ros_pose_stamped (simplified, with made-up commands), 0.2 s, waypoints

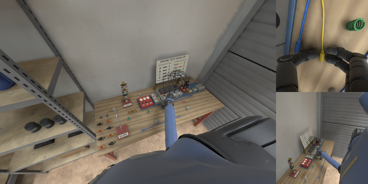R 575 -539 -6, 0 -1 -100, -96 -28 0, 21, tips 0 -23 158, 15 21 160, -15 21 160. Base. Camera 127 -31 1011, 62 -21 -75, -33 -94 0
pose: {position: {x: 0.5746, y: -0.5394, z: -0.0062}, orientation: {x: 0.800, y: -0.600, z: 0.001, w: 0.003}}
gripper: {position: 0.0213}
thumb: {thumb_x: 0.0000, thumb_y: -0.0226, thumb_z: 0.1583}
index: {index_x: 0.0152, index_y: 0.0211, index_z: 0.1598}
middle: {middle_x: -0.0152, middle_y: 0.0214, middle_z: 0.1597}
base: {forward: 0.0000, left: 0.0000, turn_left: 0.000}

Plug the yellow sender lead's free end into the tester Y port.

pose: {position: {x: 0.5739, y: -0.5386, z: -0.0078}, orientation: {x: 0.800, y: -0.600, z: 0.002, w: 0.002}}
gripper: {position: 0.0155}
thumb: {thumb_x: 0.0000, thumb_y: -0.0186, thumb_z: 0.1583}
index: {index_x: 0.0152, index_y: 0.0161, index_z: 0.1598}
middle: {middle_x: -0.0152, middle_y: 0.0174, middle_z: 0.1597}
